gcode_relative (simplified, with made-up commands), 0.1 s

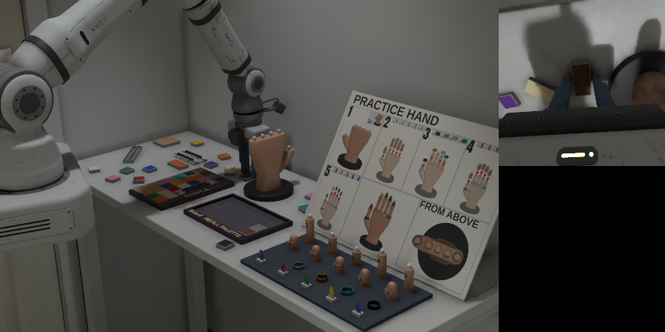R 595 218 18, 0 0 -100, 27 -96 0, 33. Base. Camera -34 -1532 737, 31 88 -35, 94 -35 -4

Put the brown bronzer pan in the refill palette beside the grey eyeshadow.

G91 G1 X0.0 Y0.0 Z0.0 A0.0 B0.0 C0.0 S25.0
